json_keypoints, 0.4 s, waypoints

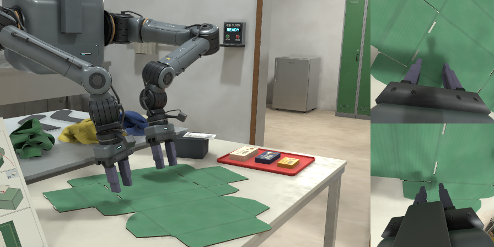R 558 -100 52, 9 20 -98, -20 96 17, 33. L 462 132 49, 32 2 -95, 21 -98 5, 52. Base. Camera 1584 -776 465, -74 65 -19, 65 76 3
{"right": {"points": [546.8, -123.2, 169.2, 563.3, -125.5, 47.4, 552.4, -74.0, 56.7]}, "left": {"points": [422.6, 129.8, 162.4, 469.3, 96.9, 50.9, 453.9, 167.4, 47.1]}, "base": [0.0, 0.0, 0.000]}

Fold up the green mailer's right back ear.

{"right": {"points": [574.2, -157.1, 161.6, 569.0, -191.2, 38.5, 583.7, -104.8, 45.4]}, "left": {"points": [478.3, 110.4, 145.9, 504.7, 50.6, 31.6, 522.8, 157.5, 31.2]}, "base": [-0.1, 0.0, 0.000]}
